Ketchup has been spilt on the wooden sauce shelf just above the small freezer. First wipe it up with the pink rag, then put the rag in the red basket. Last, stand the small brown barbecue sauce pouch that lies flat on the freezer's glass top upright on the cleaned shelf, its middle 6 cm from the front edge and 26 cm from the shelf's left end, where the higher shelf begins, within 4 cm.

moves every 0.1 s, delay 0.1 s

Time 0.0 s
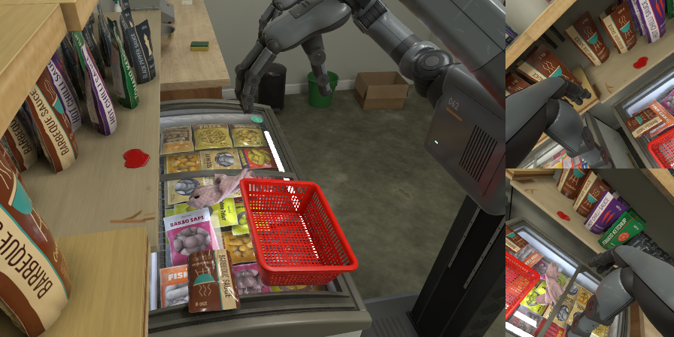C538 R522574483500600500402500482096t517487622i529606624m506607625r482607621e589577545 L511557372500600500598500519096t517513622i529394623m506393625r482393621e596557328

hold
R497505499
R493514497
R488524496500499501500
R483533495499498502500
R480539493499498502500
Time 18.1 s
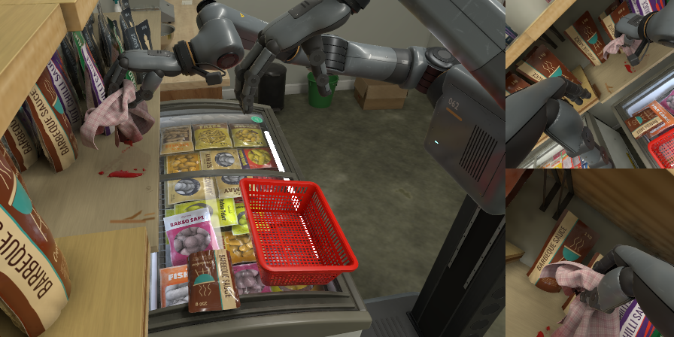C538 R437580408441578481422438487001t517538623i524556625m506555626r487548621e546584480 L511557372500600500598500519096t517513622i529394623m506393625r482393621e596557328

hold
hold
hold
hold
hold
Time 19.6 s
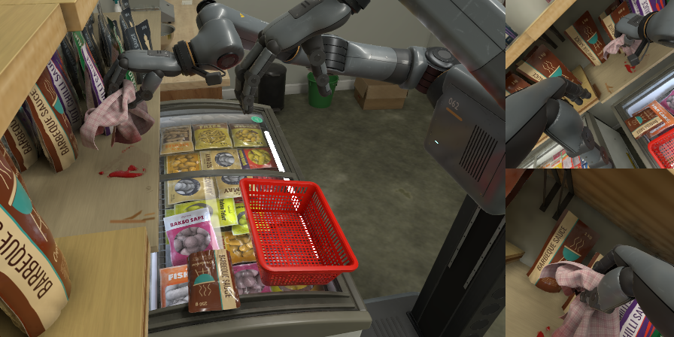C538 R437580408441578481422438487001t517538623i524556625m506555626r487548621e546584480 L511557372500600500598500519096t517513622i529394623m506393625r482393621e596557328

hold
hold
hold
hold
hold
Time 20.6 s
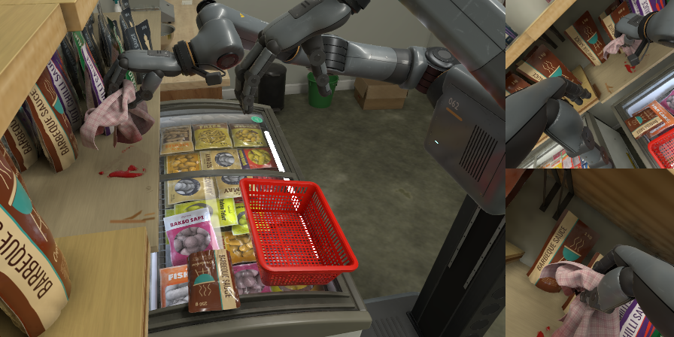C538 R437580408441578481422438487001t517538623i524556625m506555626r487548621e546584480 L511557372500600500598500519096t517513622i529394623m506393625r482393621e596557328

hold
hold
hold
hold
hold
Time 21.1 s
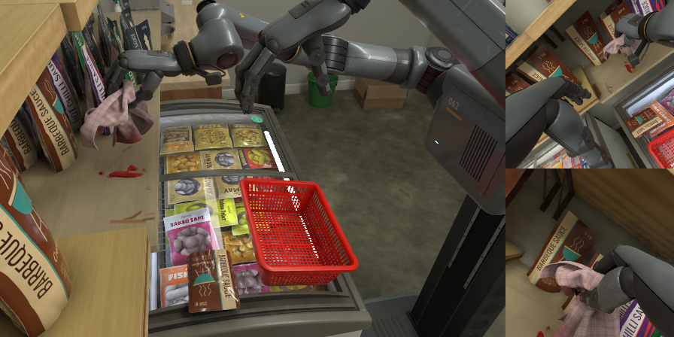C538 R437580408441578481422438487001t517538623i524556625m506555626r487548621e546584480 L511557372500600500598500519096t517513622i529394623m506393625r482393621e596557328

hold
hold
hold
hold
hold
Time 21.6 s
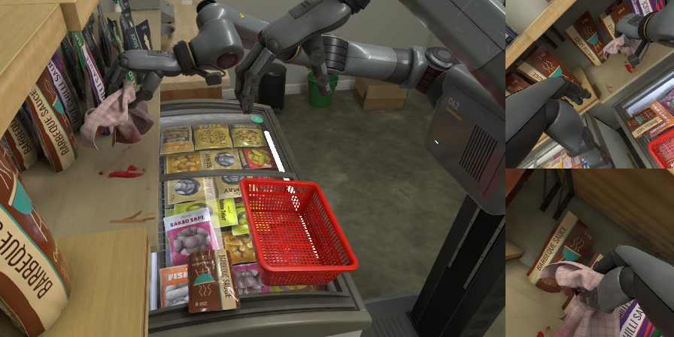C538 R437580408441578481422438487001t517538623i524556625m506555626r487548621e546584480 L511557372500600500598500519096t517513622i529394623m506393625r482393621e596557328

hold
hold
hold
hold
hold
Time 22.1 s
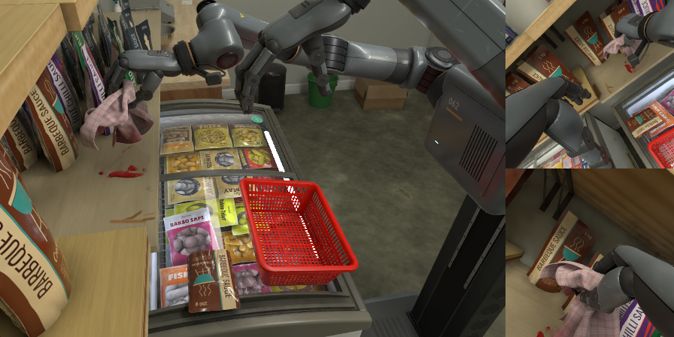C538 R437580408441578481422438487001t517538623i524556625m506555626r487548621e546584480 L511557372500600500598500519096t517513622i529394623m506393625r482393621e596557328

hold
hold
hold
hold
R499509498
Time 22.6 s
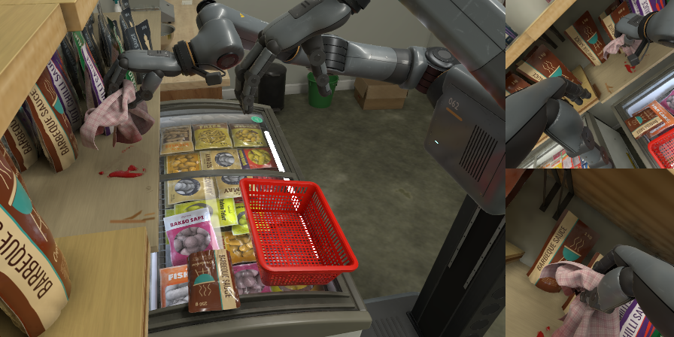C538 R437580408441578481422438487001t517538623i524556625m506555626r487548621e546584480 L511557372500600500598500519096t517513622i529394623m506393625r482393621e596557328

R496521496
R493534493
R492541491
R494544492
R497542495
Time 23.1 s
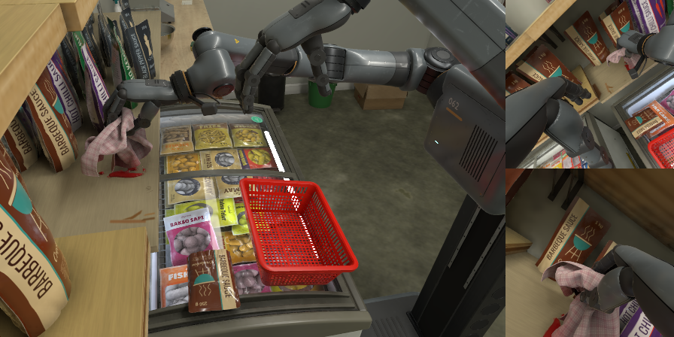C538 R434598405441579481422438487001t517538623i524556625m506555626r487548621e545591477 L511557372500600500598500519096t517513622i529394623m506393625r482393621e596557328

R500537497
R500530500
R501523499
R501515497
R501508495
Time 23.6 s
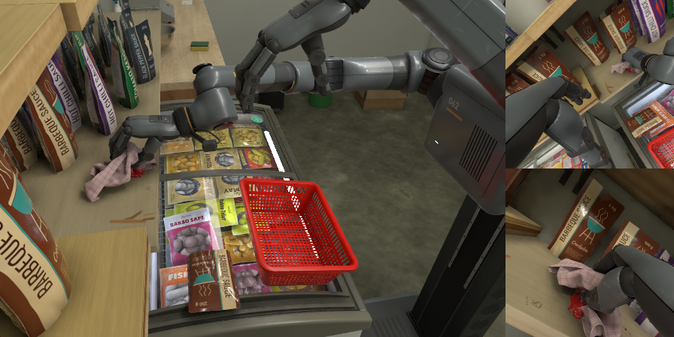C538 R434613403441578481422438487001t517538623i524556625m506555626r487548621e545596478 L511557372500600500598500519096t517513622i529394623m506393625r482393621e596557328

R501504494500500499500
R501504492e500496494
R500504491e500494493
R500504491e499496493
R500504491e500497492
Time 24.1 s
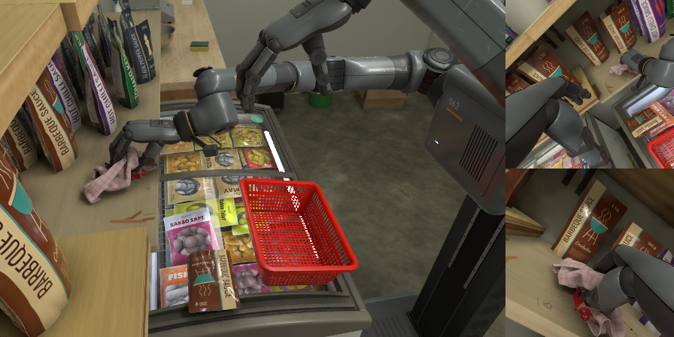C538 R434613401441578481422438488001t517539623i524557625m506556626r487548621e545595476 L512556372500600500598500519096t517513622i529394623m506393625r482393621e596557328

R500504492e500497492
R500504492e500498492
R500504491e502498492
R500504491e501497492
R501504492e501495493
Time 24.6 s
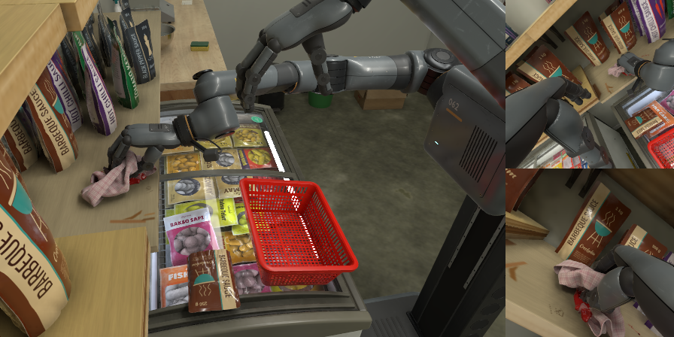C538 R435613396441578481422438487001t517539623i524557625m506556626r487548621e546593471 L512556372500600500598500519096t517513622i529394623m506393625r482393621e596557328

R501504491
R501500490
R501495489
R500480490
R501467490499499501500
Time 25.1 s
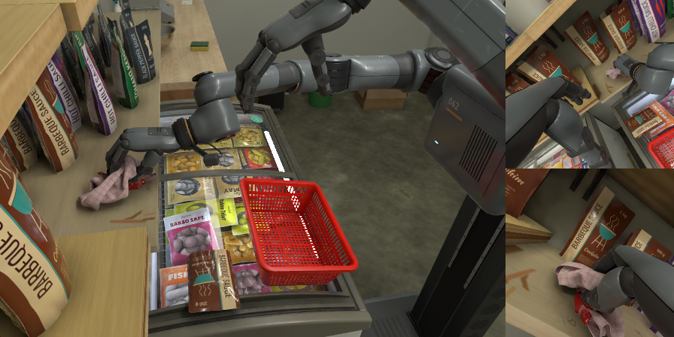C538 R435610391441579481422439487001t517539623i524557625m506556626r487548621e547589466 L511557372500600500598500519096t517513622i529394623m506393625r482393621e596557328

R505470482499496503500
R506483474499493504500
R504506479499494503500
R501527491
R499531498
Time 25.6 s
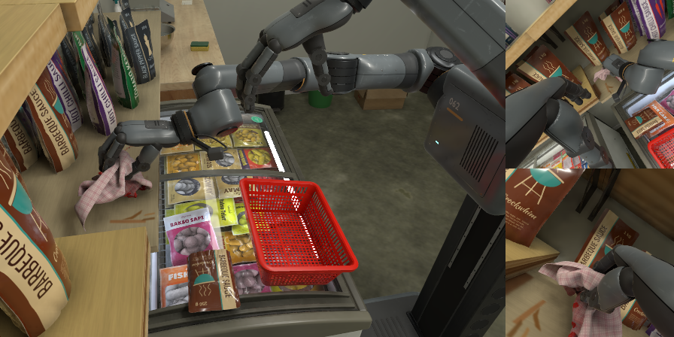C538 R437605382440576475426435482001t517539623i524557625m506556626r487548621e549587460 L512556372500600500598500519096t517513622i529394623m506393625r482393621e596557328

R499523500499500500500
R500514504
R501507507500501499500
R499503509501503499500e499497504
R498503510501503498500e499496504
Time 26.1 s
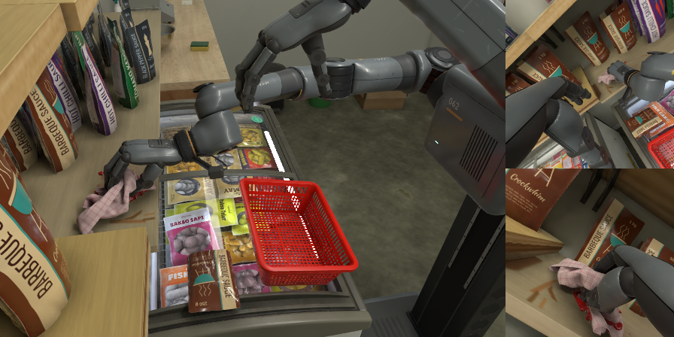C538 R437613384440576475425435484001t517539623i524557625m506556626r487548621e548592462 L512556372500600500598500519096t517513622i529394623m506393625r482393621e596557328

R497503511501503498500
R497503511
R497503512501502499500
R496503512501503498500
R496503512
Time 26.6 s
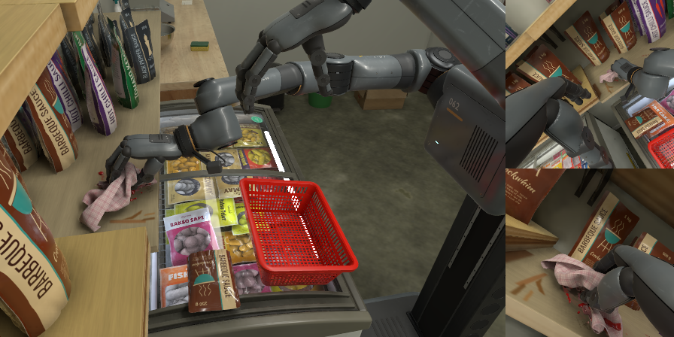C538 R436613389440577479424437486001t517539623i524557625m506556626r487548621e547590465 L512556372500600500598500519096t517513622i529394623m506393625r482393621e596557328

R496503513501502499500
R496503514
R497503514
R497503516
R497503515
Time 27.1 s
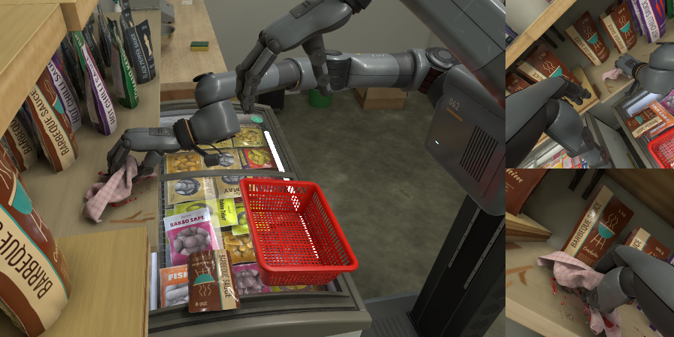C538 R435613395440578480423438487001t517539623i524557625m506556626r487548621e546590469 L512557372500600500598500519096t517513622i529394623m506393625r482393621e596557328

R496503516
R496503515
R496502516
R496498516
R497485512
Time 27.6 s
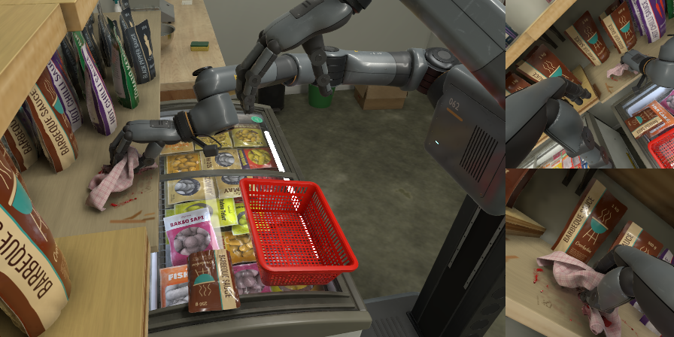C538 R434613402441578481423438487001t517539623i524557625m506556626r487548621e546590476 L512557372500600500598500519096t517513622i529394623m506393625r482393621e596557328

R499469505
R501457501
R504453500
R508454502
R510458503
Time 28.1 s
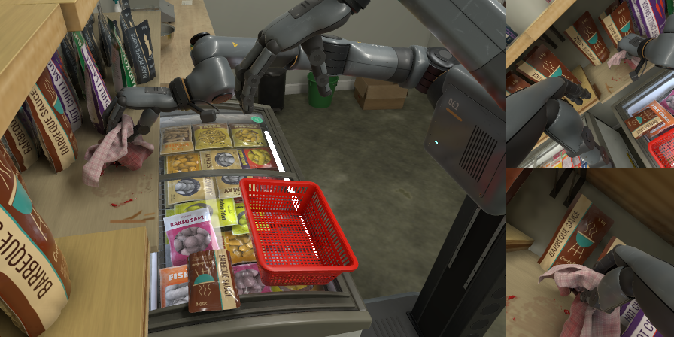C538 R434594405441578481422438487001t517539623i524557625m506556626r487548621e546583478 L511557372500600500598500519096t517513622i529394623m506393625r482393621e596557328

R509468503
R508478502
R504489501
R501497500
hold
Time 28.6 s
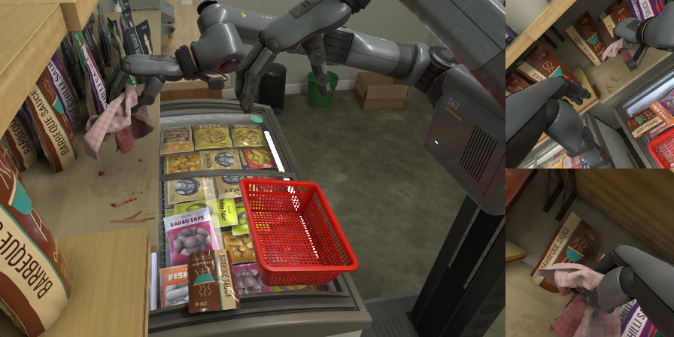C538 R438581406441578481422438487001t517539623i524557625m506556626r487548621e547577480 L511557372500600500598500519096t517513622i529394623m506393625r482393621e596557328

hold
R500500500
hold
hold
hold
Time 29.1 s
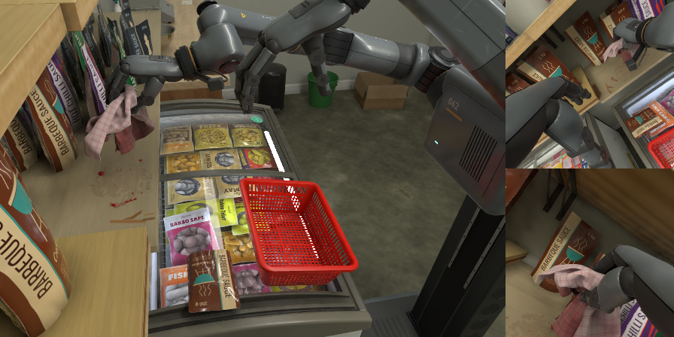C538 R438582406441578481422438487001t517539623i524557625m506556626r487548621e547577480 L511557372500600500598500519096t517513622i529394623m506393625r482393621e596557328

hold
hold
hold
hold
hold
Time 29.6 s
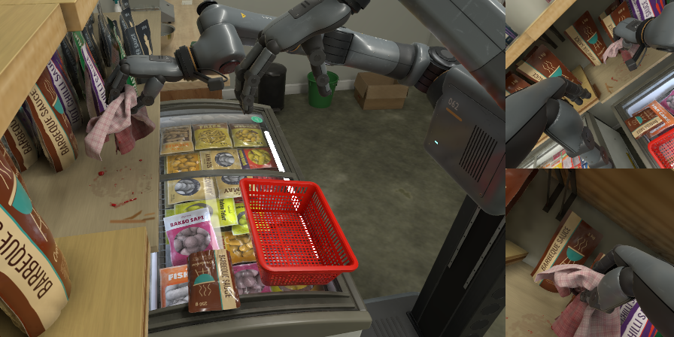C538 R438582406441578481422438487001t517539623i524557625m506556626r487548621e547577480 L511557372500600500598500519096t517513622i529394623m506393625r482393621e596557328

hold
hold
hold
hold
hold
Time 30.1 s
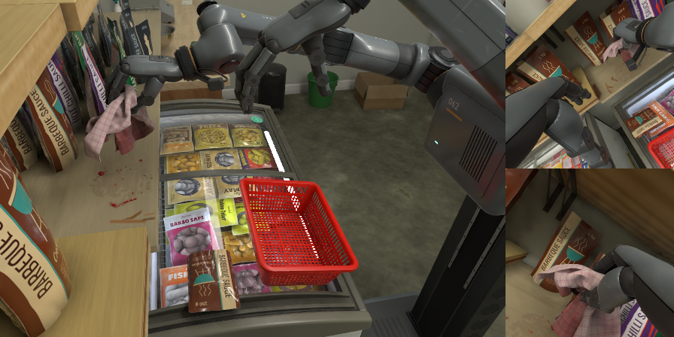C538 R438582406441578481422438487001t517539623i524557625m506556626r487548621e547577480 L511557372500600500598500519096t517513622i529394623m506393625r482393621e596557328

hold
hold
hold
hold
hold
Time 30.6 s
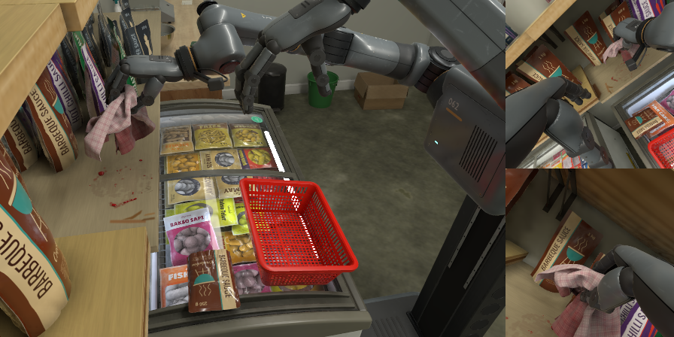C538 R438582406441578481422438487001t517539623i524557625m506556626r487548621e547577480 L511557372500600500598500519096t517513622i529394623m506393625r482393621e596557328

hold
hold
hold
hold
hold
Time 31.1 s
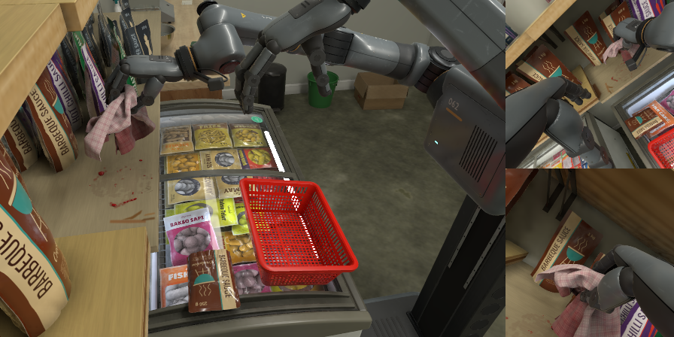C538 R438582406441578481422438487001t517539623i524557625m506556626r487548621e547577480 L511557372500600500598500519096t517513622i529394623m506393625r482393621e596557328

hold
hold
hold
hold
hold
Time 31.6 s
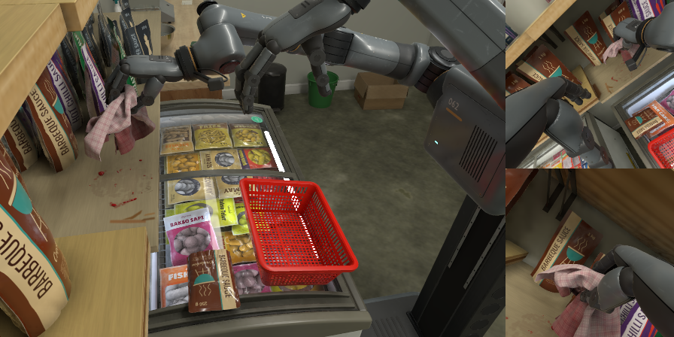C538 R438582406441578481422438487001t517539623i524557625m506556626r487548621e547577480 L511557372500600500598500519096t517513622i529394623m506393625r482393621e596557328

hold
hold
hold
hold
hold
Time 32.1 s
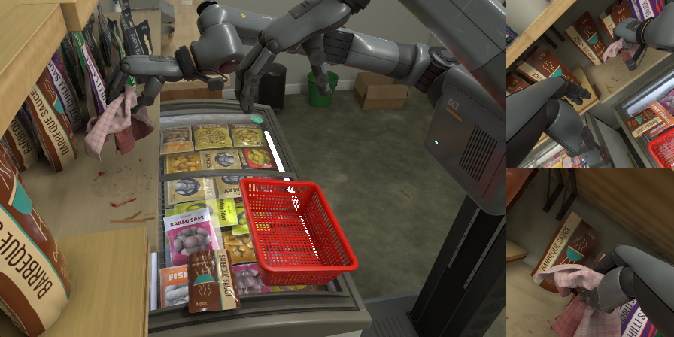C538 R438582406441578481422438487001t517539623i524557625m506556626r487548621e547577480 L511557372500600500598500519096t517513622i529394623m506393625r482393621e596557328

hold
hold
hold
hold
hold
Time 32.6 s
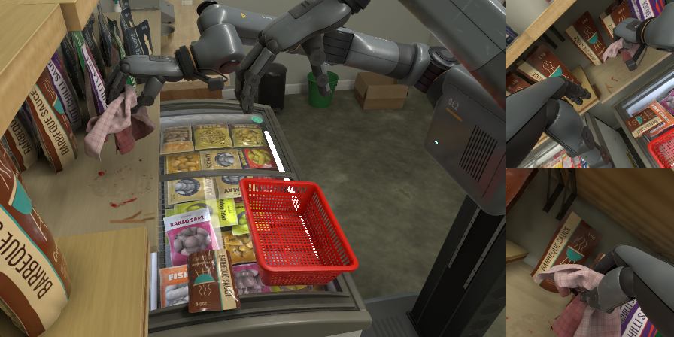C538 R438582406441578481422438487001t517539623i524557625m506556626r487548621e547577480 L511557372500600500598500519096t517513622i529394623m506393625r482393621e596557328

hold
hold
hold
hold
hold
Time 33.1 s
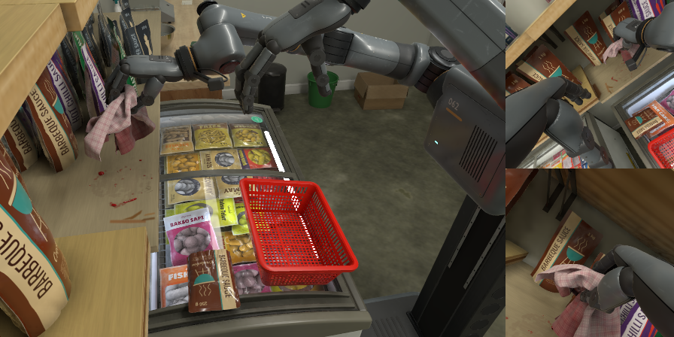C538 R438582406441578481422438487001t517539623i524557625m506556626r487548621e547577480 L511557372500600500598500519096t517513622i529394623m506393625r482393621e596557328

hold
R495506506
R488514512
R481522520
R476528524
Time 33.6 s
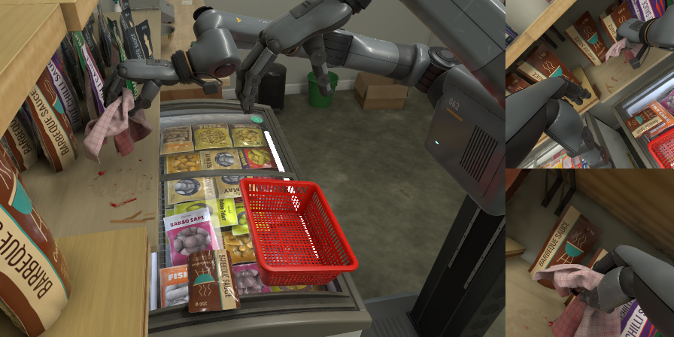C538 R434586409441578481422438487001t517539623i524557625m506556626r487548621e547578480 L512557372500600500598500519096t517513622i529394623m506393625r482393621e596557328

R475533525
R479535521
R487536513
R494536506
R499530501
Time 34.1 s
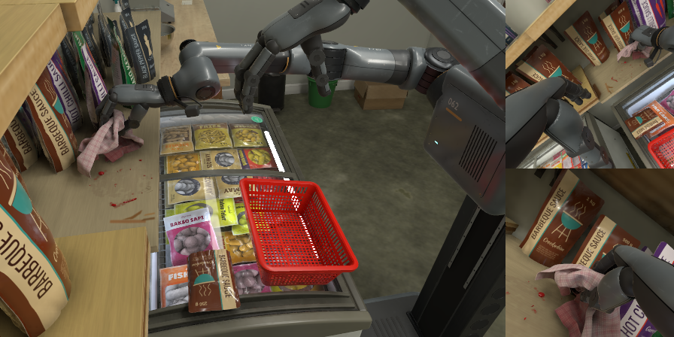C538 R424605420441579481422439487001t517539623i524557625m506556626r487548621e546587480 L511557372500600500598500519096t517513622i529394623m506393625r482393621e596557328

R500523499
R499515493499499501500
R497509488499498502500
R497505483499498503500
R497504480499498504500
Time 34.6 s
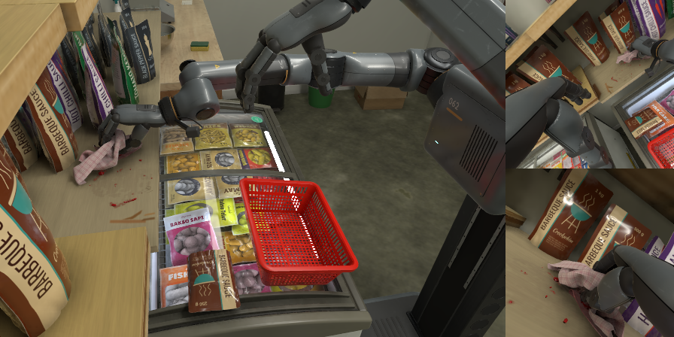C538 R423613417439577479424436486001t517539623i524557625m506556626r487548621e545592478 L512556373500600500598500519096t517513622i529394623m506393625r482393621e596557328

R497504481499497503500
R499504482500497502500 L498501499
R501504485500498501500
R502503486499498501500
R502503487
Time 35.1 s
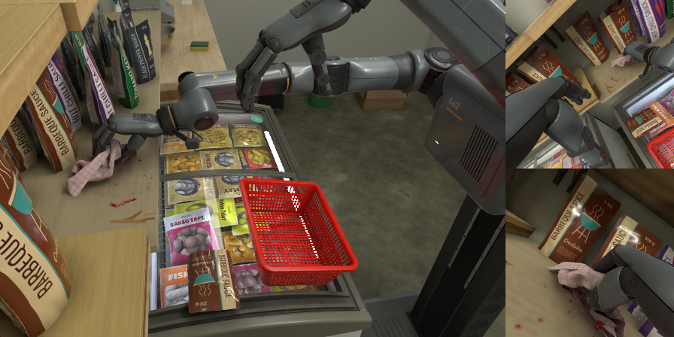C538 R423613408437573475428433484001t517539623i524557625m506556626r487548621e546593469 L512556373500600500598500519096t517513622i529394623m506393625r482393621e596557328

R503503487500498501500
R504503486
R504503486500498500500
R505503483500498500500
R507503480500498500500
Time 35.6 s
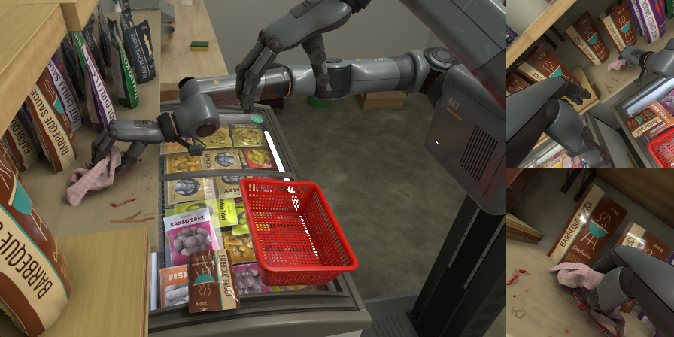C538 R425613401437572473430431482001t517539623i524557625m506556626r487548621e547594466 L512556372500600500598500519096t517513622i529394623m506393625r482393621e596557328

R510503476500497500500
R511503474500497500500
R512503474
R512503476500498499500
R511503478
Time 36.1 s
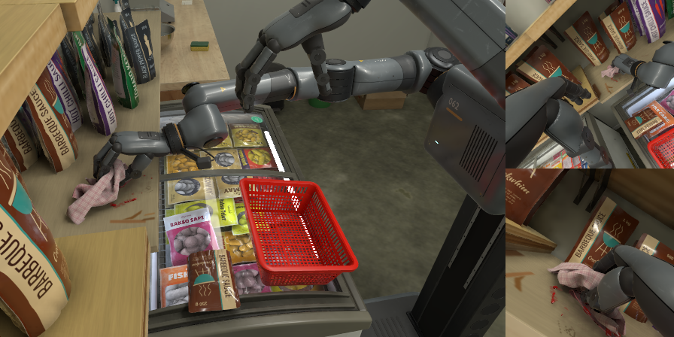C538 R430613389437572470431431480001t517539623i524557625m506556626r487548621e548592461 L512556373500600500598500519096t517513622i529394623m506393625r482393621e596557328

R510503480
R510503482501499499500
R509502483501498499500
R509496483
R508487485
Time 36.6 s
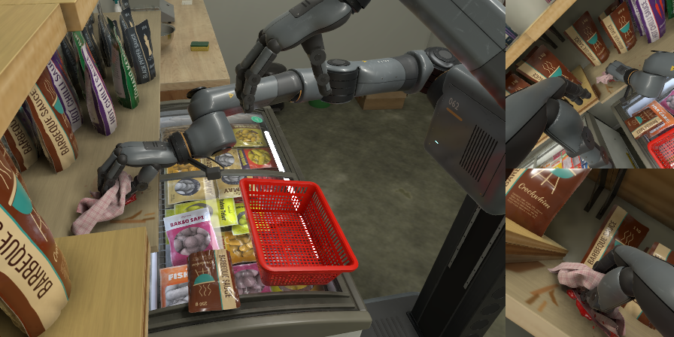C538 R435613380439572469431431478001t517539623i524557625m506556626r487548621e549591457 L511557373500600500598500519096t517513622i529394623m506393625r482393621e596557328

R507472488500499500500 L500500499
R508463490
R511479486500498500500
R513501482499497500500
R509520487
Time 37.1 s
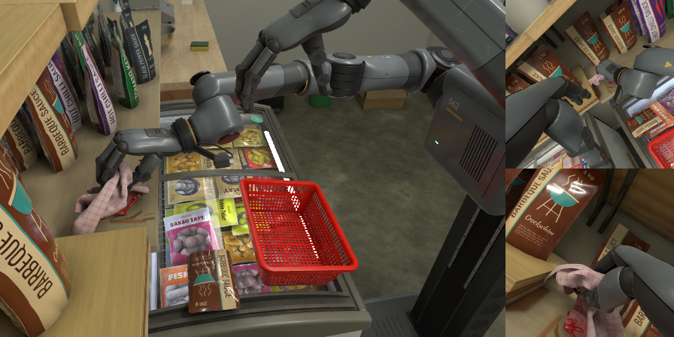C538 R440602372440573467431432476001t517539623i524557625m506556626r487548621e551586454 L512556372500600500598500519096t517513622i529394623m506393625r482393621e596557328

R503528495e497513503 L499501499
R499526501
R499518503501501499500
R500509507501503499500
R500503511501505498500
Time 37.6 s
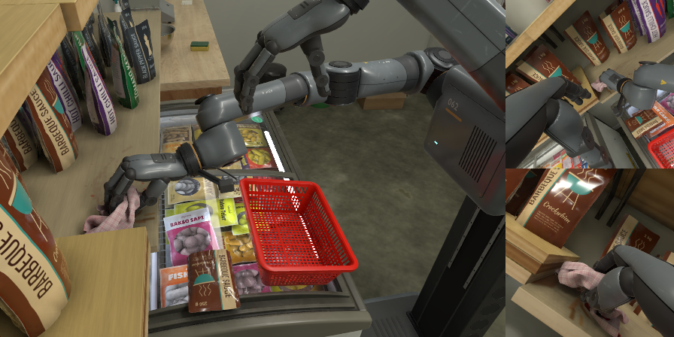C538 R441614371440573467431432476001t517539623i524557625m506556626r487548621e550591454 L511557372500600500598500519096t517513622i529394623m506393625r482393621e596557328

R498501514501506497500
R497501514501506497500
R497501515502506497500
R497501516502506497500
R497502520501506497500
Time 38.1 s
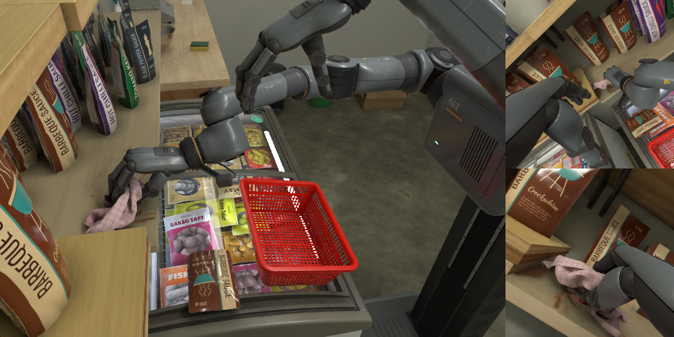C538 R441614378440576475425436483001t517539623i524557625m506556626r487548621e549590459 L511557372500600500598500519096t517513622i529394623m506393625r482393621e596557328

R498502523501505498500
R497502529
R497502533501502499500
R498503535
R498503534
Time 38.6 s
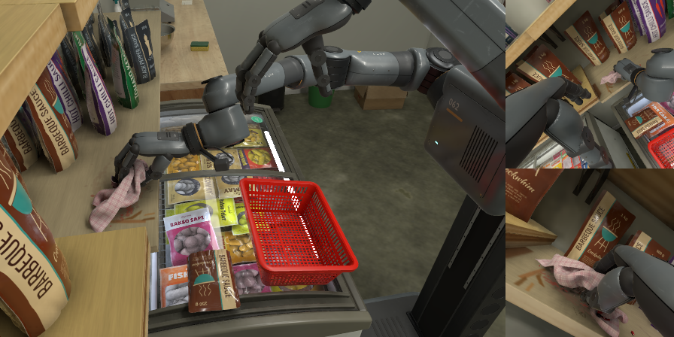C538 R440613392440578480423438487001t517539623i524557625m506556626r487548621e546588471 L512557372500600500598500519096t517513622i529394623m506393625r482393621e596557328

R497503531501501499500
R497503528
R496503526500500499500 L499500500
R495503525
R495502524
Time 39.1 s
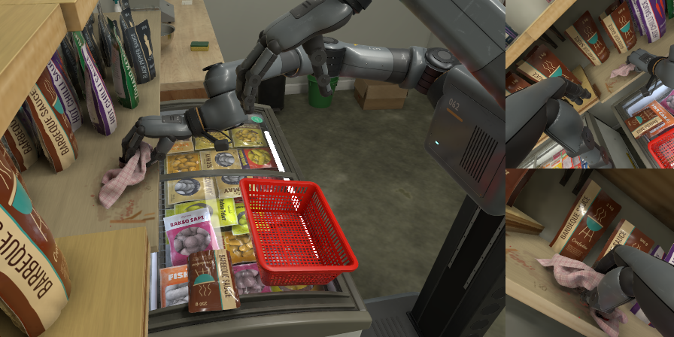C538 R439613407441578481423438488001t517539623i524557625m506556626r487548621e546588485 L512557372500600500598500519096t517513622i529394623m506393625r482393621e596557328

R495499522
R496485516
R498468507
R501457501
R504453500
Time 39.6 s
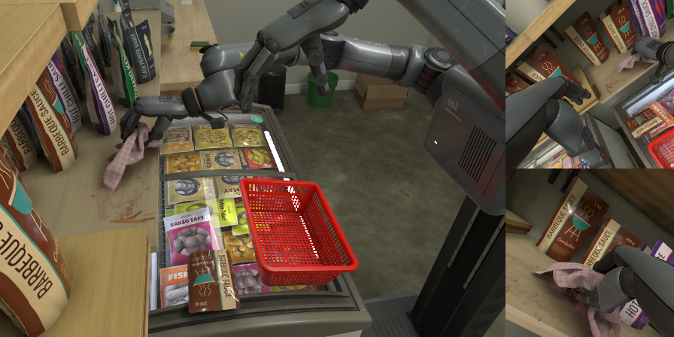C538 R437605416441578481422438488001t517539623i524557625m506556626r487548621e547585492 L511557373500600500598500519096t517513622i529394623m506393625r482393621e596557328

R508454501e503485502
R510458503e503486504
R510468503e502489504
R508478502
R504490501
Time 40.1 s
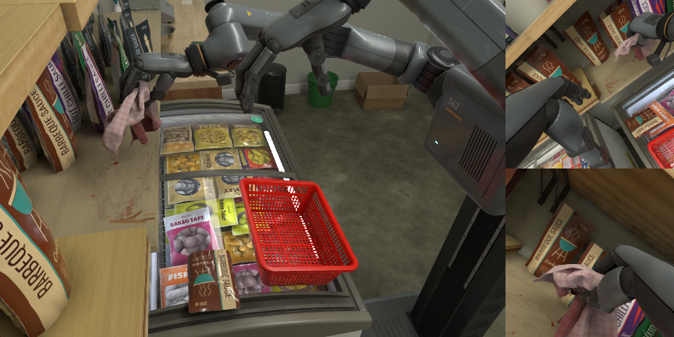C538 R441583417441579481422439488001t517539623i524557625m506556626r487548621e548577493 L511557372500600500598500519096t517513622i529394623m506393625r482393621e596557328

R501497499
hold
hold
hold
hold
